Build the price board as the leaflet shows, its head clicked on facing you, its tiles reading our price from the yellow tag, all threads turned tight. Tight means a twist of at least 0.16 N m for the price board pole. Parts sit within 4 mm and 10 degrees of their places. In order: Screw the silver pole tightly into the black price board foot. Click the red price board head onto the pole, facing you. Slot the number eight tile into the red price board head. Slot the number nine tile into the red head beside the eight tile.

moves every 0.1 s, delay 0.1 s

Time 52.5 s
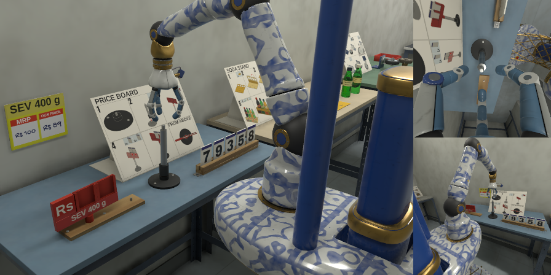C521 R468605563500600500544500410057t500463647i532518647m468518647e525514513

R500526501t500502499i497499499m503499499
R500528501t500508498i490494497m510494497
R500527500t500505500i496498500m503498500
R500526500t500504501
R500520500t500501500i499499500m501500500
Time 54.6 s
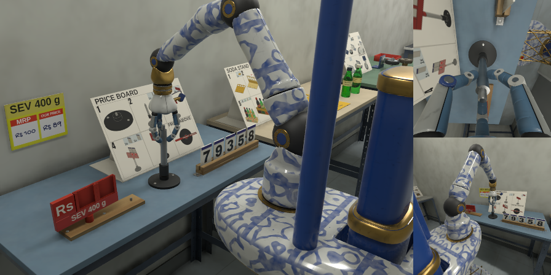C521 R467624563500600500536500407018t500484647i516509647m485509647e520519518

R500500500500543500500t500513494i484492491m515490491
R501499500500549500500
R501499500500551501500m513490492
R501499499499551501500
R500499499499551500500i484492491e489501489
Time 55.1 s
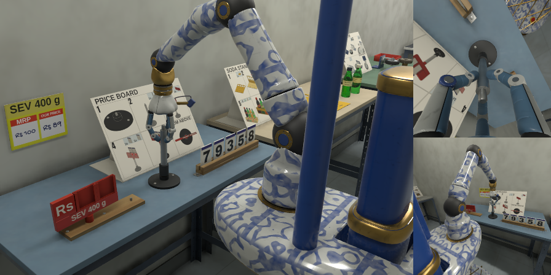C521 R467625563500600500457500410016t500485646i515508646m486509646e517519515

R500500499499551499500
R500499499500551500500
R500499499500551500500
R500500499500551500500
R500500499499551500500
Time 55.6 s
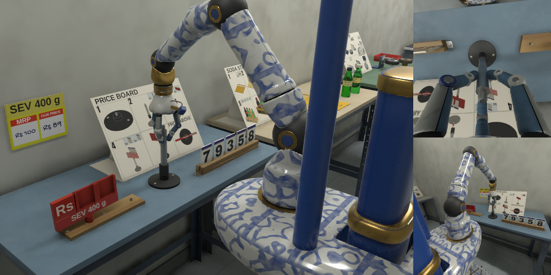C521 R468625563500600500401500484016t500485646i515508646m486508646e512519510

R500500499499551500500
R500500499500551500500
R500500499500551500500
R500500499500551500500e489503489
R499500499500551500500
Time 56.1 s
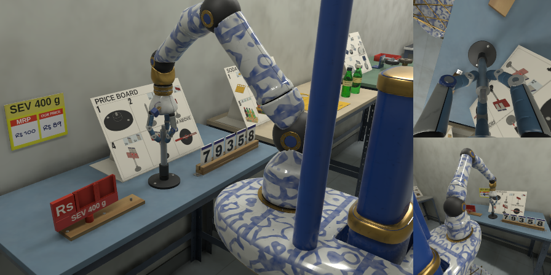C521 R468625563500600500431500572016t500485646i515508646m486509646e508521505

R499500499500551500500
R499500499500550500500
R499500499500551500500
R499500499500551500500e488506489
R499500499500551500500
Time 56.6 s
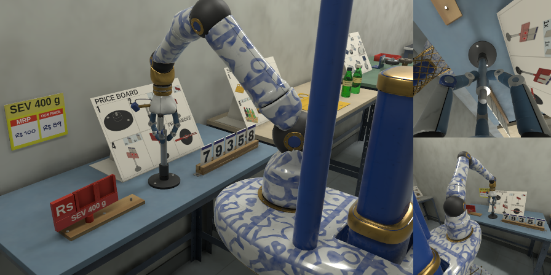C521 R468625563500600500520500598016t500485646i515509646m486509646e502523500

R499500499500551500500
R500500499500551500500
R500500499500551500500e488510489
R500501499500551500500
R499501499500547500500
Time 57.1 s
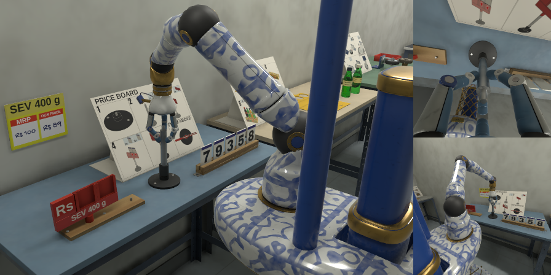C521 R467624563500600500592500540016t500486646i515509646m486509646e495527495

R500500499500529500500
R500500499500511500500i483493491
hold
hold
R500500500500500500500
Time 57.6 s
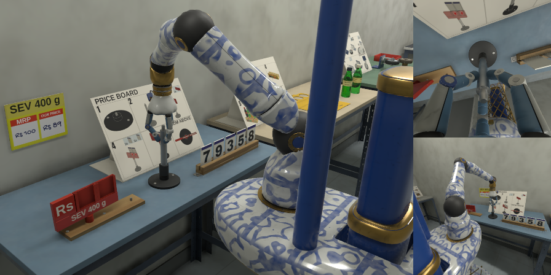C521 R467624563500600500600500504016t500486646i515509646m487509646e492530492

hold
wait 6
Rt501511495m512490493
R500500499t500505498i492496497m506495497
R500500499500499500500t500499500i500500501m501500500
R500501499499498500500i501501500m499501500
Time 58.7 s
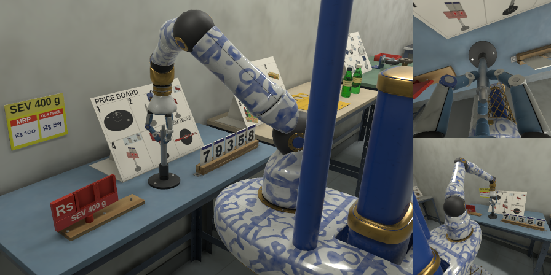C521 R467624563500600501600500504017t500485646i516509646m486509646e492530492

R500501499499497500500t500499500m499501500
R500501499500495500500t500498500i501501499m498501500
R500500499500490500500t500497500i502501500m497501500
R500499500500474500500t500494500i504502500m496501500
R500499501501457500500i504502500m496501500
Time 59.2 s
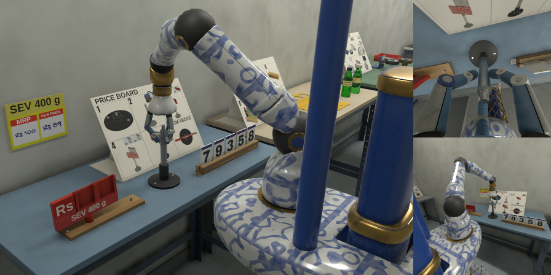C521 R467625563500600500598500519024t500482646i519512647m484511646e493529493

R500499501501450500500t500496500i503501500
R501500500500449500500i500499500
R500500500500449500500
R500499501500449500500i498499500
R500499500500449500500e509495509
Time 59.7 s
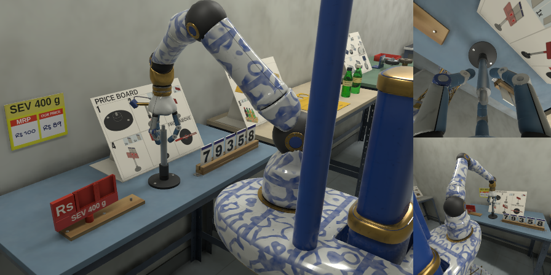C521 R467625563500600500543500590031t500477646i521512647m480512646e499525498

R500499500500449500500
R501500500500449500500
R501499501500449500500
R500499501500449500500
R500500500500449500500
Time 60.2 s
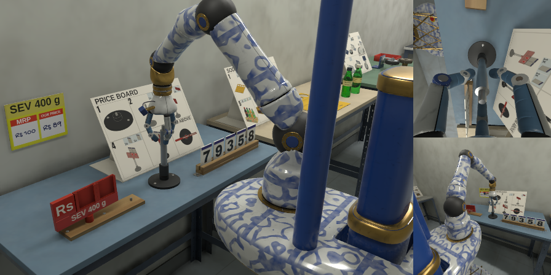C521 R467625563500600500450500587030t500477647i520512647m480512646e505522503

R500500500500449500500
R500499500500449500500
R500499501500449500500e507498507
R500500501500449500500
R500500500500449500500
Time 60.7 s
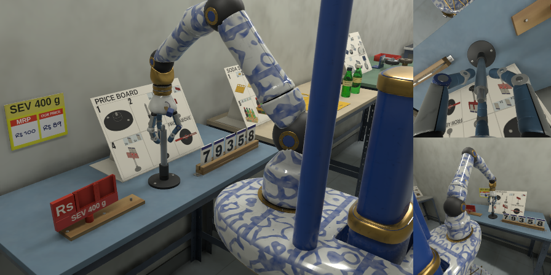C521 R467625563500600500400500508030t500477647i520512647m480512646e510520508

R501500500500449500500
R501499500500449500500
R500499500500449500500
R500500500501449500500
R500500500501449500500
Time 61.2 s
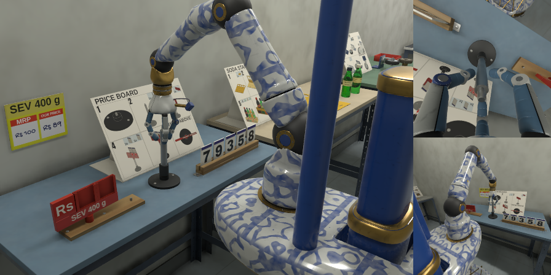C521 R467625563500600500436500423030t500477647i520512647m480512646e515519513

R500500500500449500500
R500500501500449500500
R501500500500449500500e507500507
R501500500500452500500
R500500500500470500500
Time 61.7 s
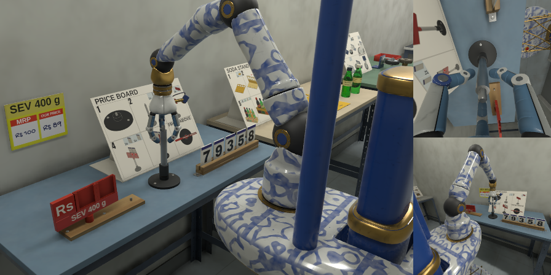C521 R467625563500600500527500404030t500477647i520512647m480512646e519519517

hold
R500499500
hold
Rt500503500i498499500m501499500
R500500500t500505500i496498500m503498500
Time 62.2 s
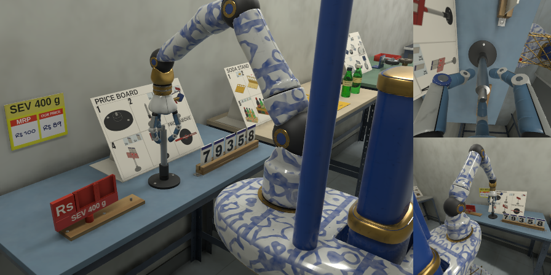C521 R467625563500600500543500410030t500477647i520512647m480512646e520519519

Ri496498500
Rt500505500i496498500m503498500
R500500500500501500500t500505500i496497500m503498500
R500500500500502500500t500505500i499500500m503498500
R499500500500503500500t500499500m504498501
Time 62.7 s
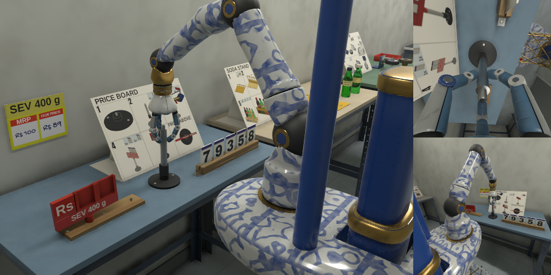C521 R467625563500600500542500409020t500484647i516509647m484509646e520519519

R500500500500506500500t500502499i497498499m501499500
R500500500500511500500t500507497i490494496m506496497
R500500500500526500500t500512495i485491492m511493493
R500500500500542500500t500510495i487493493
R500500500500550500500t500510495i486492492m511493493
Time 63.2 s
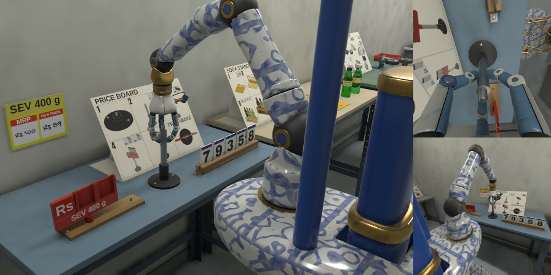C521 R467625563500600500513500401017t500485647i516508647m486509646e519519518

R500500499500551500500t500511495i484492492m512492493
R500500499499551500500t500513494i483491491m513491492
R501500500499551501500i482491490m514491491e491500490
R500500500500551500500
R500500499500551500500
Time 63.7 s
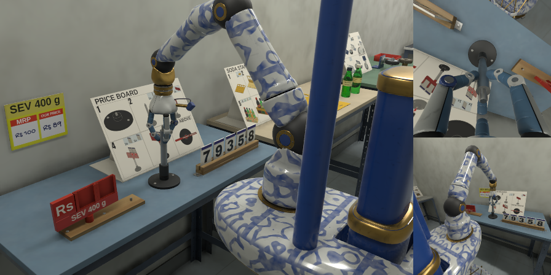C521 R468625563500600500426500433016t500485646i515508647m486508646e515519513

R500500499500551500500
R500500499500551500500
R500500499499551500500
R500500499499551500500
R500500499500551500500
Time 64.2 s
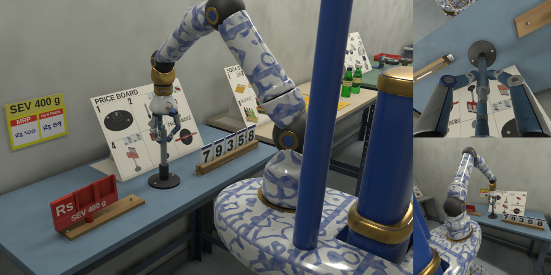C521 R468625563500600500403500523016t500485646i515508646m486508646e510520508

R500500499500551500500
R500500500500551500500e489504489
R499500500500551500500
R499500499500551500500
R500500500500551500500
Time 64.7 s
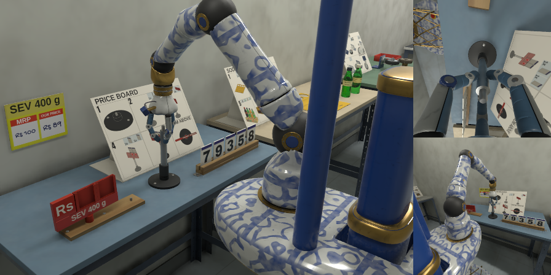C521 R468625563500600500463500593016t500485646i515509646m486508646e505522503

R500500500500551500500
R499500500500551500500
R500501500500551500500e487508489
R500501500500551500500
R500500500500551500500
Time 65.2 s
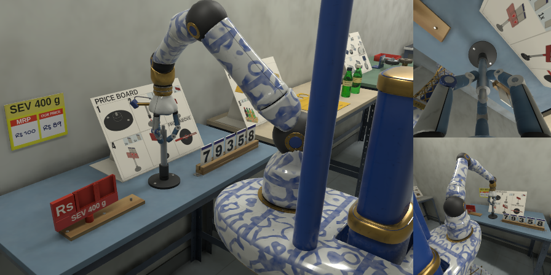C521 R468625563500600500555500583016t500485646i515509646m486508646e499524498

R500501500500551500500
R500501500500551500500
R500501500499548500500
R500501500499530499500
R500501500500510499500
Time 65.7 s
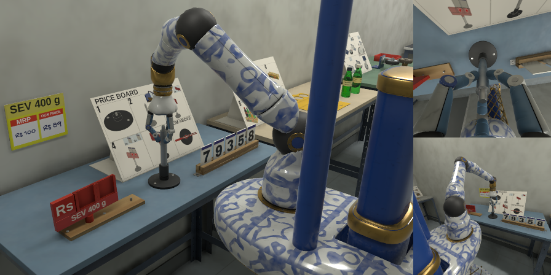C521 R467625563499600500600501508016t500485646i515508646m486508646e494529494

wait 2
Rt500506497i491495496m508495496
Rt500501500i499500500m501500500
R500501500500499500500t500499500i501500500m499500500
R500501500500497500500t500498500i501501500m499501500
R501501500500494500500t500498500i501501500m498501500e499501500
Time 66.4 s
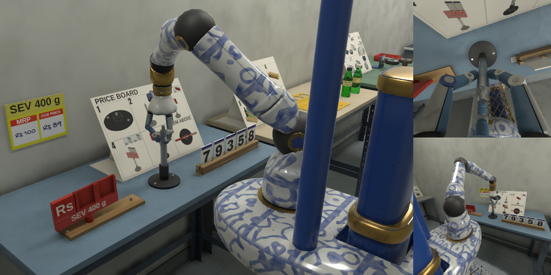C521 R467625563500600500600500505019t500484647i517510647m485509646e493529493

R501500500500489500500t500497500i502501500m498501500
R500500500500474500500t500494500i504502500m495503500
R500499500500458500500m496502500
R500499500500450500500i502501500
R500499500500448500500
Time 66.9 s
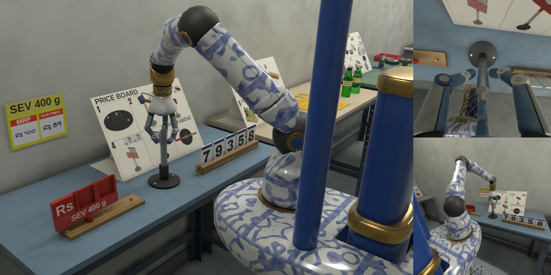C521 R467625563500600500586500552030t500477647i520512647m480512646e495528495

R500499500500449500500
R500499501500449501500
R500500500500449500500e509494508
R500500500500449500500
R499500500500449500500
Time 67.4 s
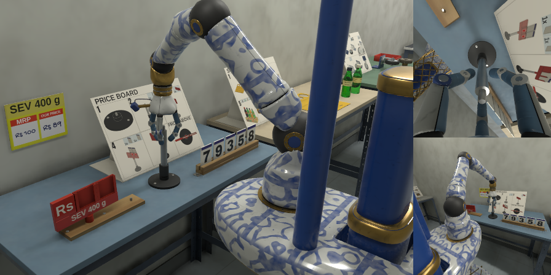C521 R467625563500600500506500600031t500477647i520512647m480512646e501523500

R500499501500449500500
R500499500500449500500
R500500500500449500500
R500500500500449500500
R501499500500449500500
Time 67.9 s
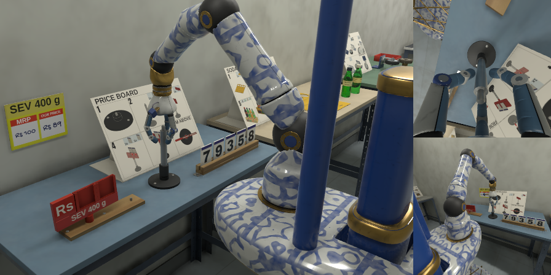C521 R467625563500600500421500561031t500477647i520512647m480512646e507521506

R501499500500449500500e508498506
R500500500500449500500
R499500500500449500500
R500499501500449500500
R500499500500449500500
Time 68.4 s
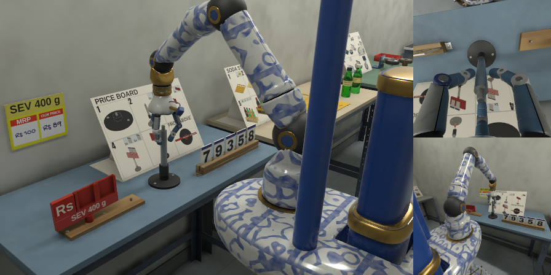C521 R467625563500600500405500470031t500477647i520512647m480512646e512520510

R500500500500449501500
R500500500500449501500
R501500500501449500500
R500500500501449500500
R500500500500449500500
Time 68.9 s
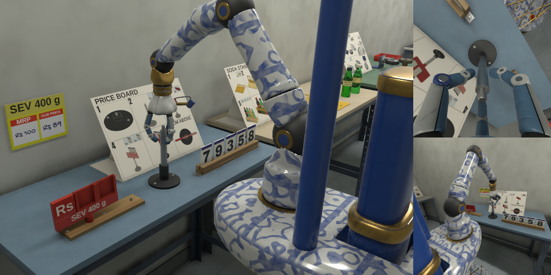C521 R467625563500600500471500404031t500477647i520512647m480512646e517519515

R500499500500449500500e506500506
R500499500500453500500
R500500499501471500500
R501500500500490500500
hold
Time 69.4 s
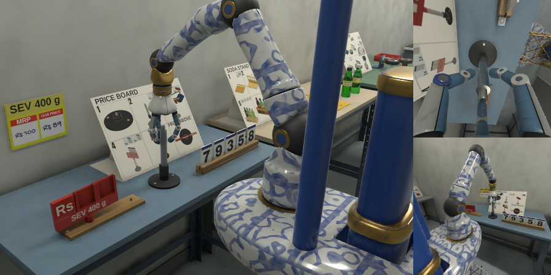C521 R467625563500600500543500410031t500477647i520512647m480512646e520520518

hold
Rt500503500i497498500m502499501
R501500500t500505500i495497500m504498501
R501500500500501500500t500505500i495497500m504498500
Rt500505500i494497500m505497500
R500500500500502500500t500505500i494497500m505497500
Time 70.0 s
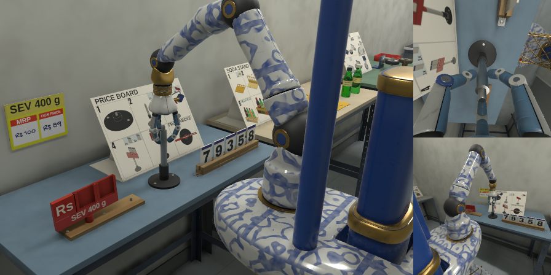C521 R467625563500600500543500410023t500481647i517509647m482510647e520519518

R500500500500503500500t500501500i499499499m505497500
R500500500500506500500t500503498i495497497m504498498
R500500500500511500500t500508496i489494494m509494495
R500500500500526500500t500511495i485492493m512493493
R501500500500542500500i485493493
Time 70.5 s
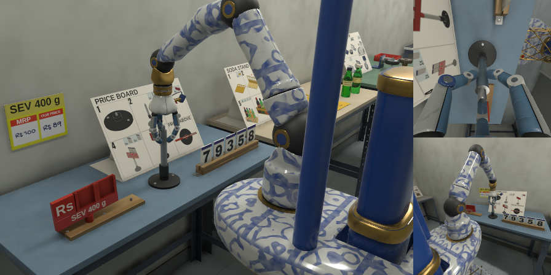C521 R467625563500600500533500406018t500483647i515508647m486509647e520519518

R501500500500550500500i485493492m512492493
R501500500500551500500t500512495i484492491m513491492
R501500500500551500500t500513494i482491490m515490491
R501500500499551500500m516489490
R501500500499551500500
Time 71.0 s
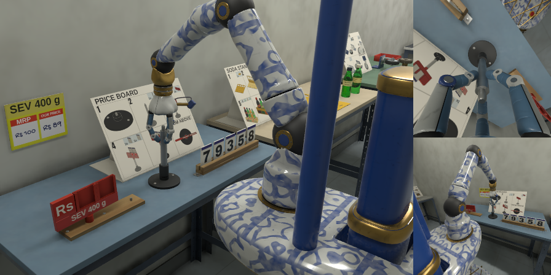C521 R468625563500600500448500414016t500484647i514508647m486509647e516519514

R501500500500551500500
R501500500500551500500e489501489
R501500500500551500500
R500500500499551500500
R501500500499551500500
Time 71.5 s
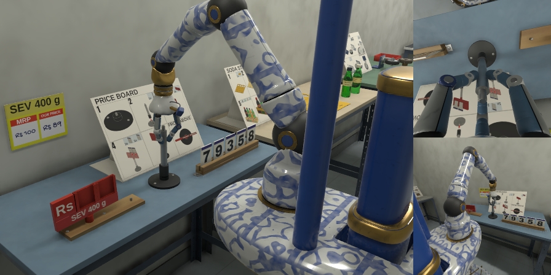C521 R468625563500600500400500494016t500484646i514508647m486509647e511519509

R501500500500551500500
R500500499500551500500
R500500500500551500500
R500500500499551500500
R500500499499551500500e488505489
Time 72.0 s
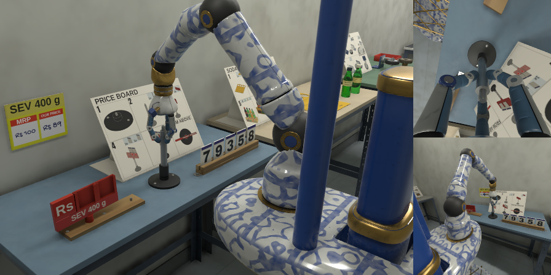C521 R468625563500600500438500578016t500484646i514508647m486509647e507521505

R500500499500551500500
R500501499500551499500
R500501500500551500500
R500501500500551500500
R500501500500551500500
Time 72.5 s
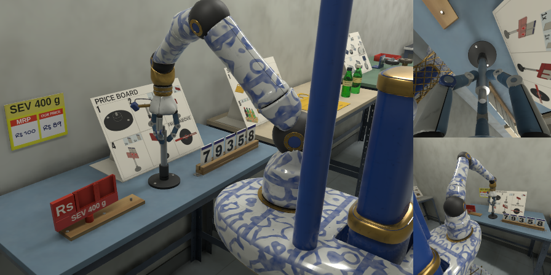C521 R468625563500600500529500596016t500484646i514508647m486509647e501524499

R500501500499551500500e487509489
R500501499499551500500
R499501500500551499500
R499501500500547499500
R500501500500529500500
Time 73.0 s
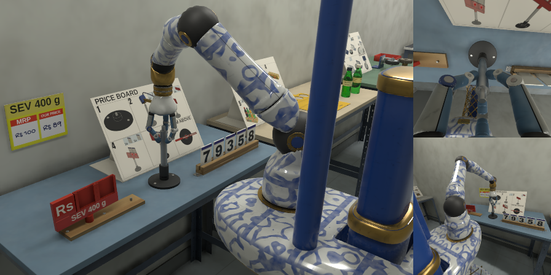C521 R468625563500600500595500530016t500484646i514508647m486509647e494528494

R500501500500510500500i481492490m515488490
hold
R500501500500500500500
Rt500510496i486493493m511491493
Rt500503499i495498498m504497498
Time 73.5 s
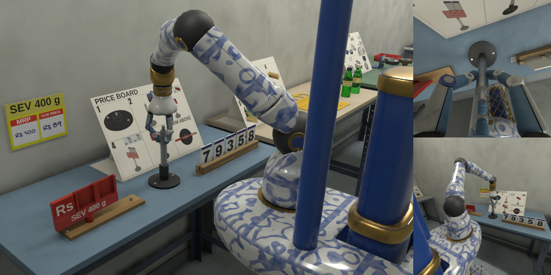C521 R468625563500600500600500504016t500484646i514508647m486508647e492530493

R500501500500499500500t500499500i501500500m500501500
R500501499500498500500t500499500i501501500m499501500
R500501499500497500500t500498500i501501500m499501500
R500501500500495500500t500498500i502501500m498501500
R500500500500489500500t500495500i505503500m495502500
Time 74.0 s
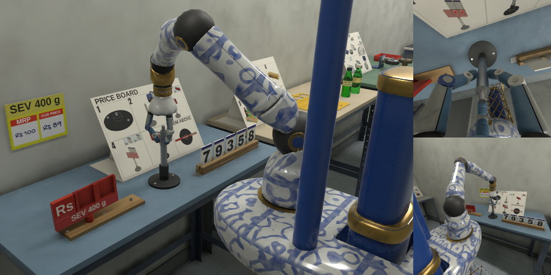C521 R467625563500600500600500507021t500482647i517510648m484510647e493530493

R500499500500473500500i505503499
R500499501500457500500t500496500i503502499
R500499501500450500500
R500500500500449500500e510493508
R500499500500449500500
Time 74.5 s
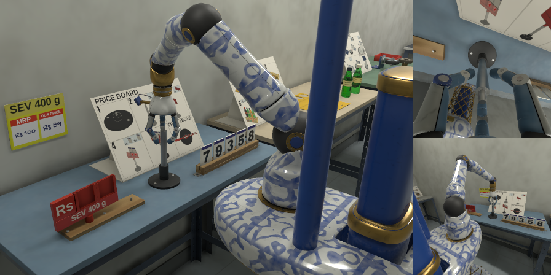C521 R467625563500600500574500567031t500476647i521512647m480512647e497526496

R500499500500449500500
R501499500500449500500
R501500500500449500500
R500500500500449501500
R500500500500449500500
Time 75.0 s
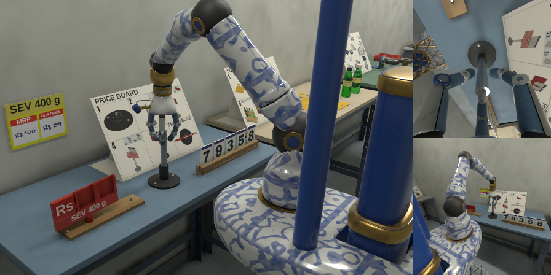C521 R467625563500600500487500599031t500476647i521512647m480512647e503523501

R500499500500449500500
R500499500500449500500e508497507
R500499500500449500500
R500500500500449500500
R500500501500449500500
